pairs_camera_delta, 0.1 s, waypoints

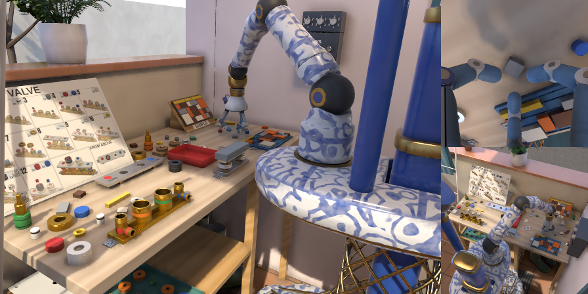R 63 -64 1381, -2 95 32, 100 1 1, 33, tips 0 -25 132, 21 12 132, -21 12 133. Base. Camera 1193, 3 -95 -32

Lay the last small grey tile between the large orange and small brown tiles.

position x=-3 y=+20 z=+9 rotation rx=+0.1 ry=-2.0 rz=-0.6 grip=+1 thumb thumb_x=+0 thumb_y=+0 thumb_z=+0 index index_x=+0 index_y=+0 index_z=+0 middle middle_x=-1 middle_y=+0 middle_z=+0 | base forward=+0 left=+0 turn_left=+0.0
